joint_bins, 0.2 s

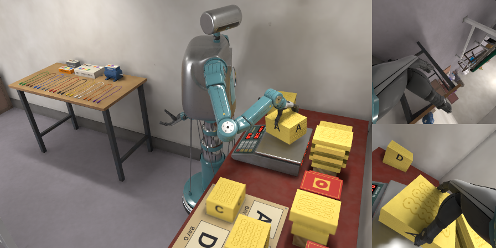R joints 17 52 -15 128 60 -68 0, 414 -218 1033, 10 10 -99, 74 66 14, 96, tips 14 -25 116, 22 117 118, 5 116 120. L joints -10 12 -123 28 112 -49 14, -379 236 740, -92 2 39, 39 1 92, 96, tips 15 12 123, 21 -106 124, 4 -106 125. Torso joints 400. Base. Camera 151 -1670 1933, -16 83 -54, 99 14 -7

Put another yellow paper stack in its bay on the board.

83 148 170 135 135 143 133 255 128 128 128 128 128 128 128 128 128 127 127 129 124 129 127 126 255 128 128 128 128 128 128 128 128 128 129 128 128 128
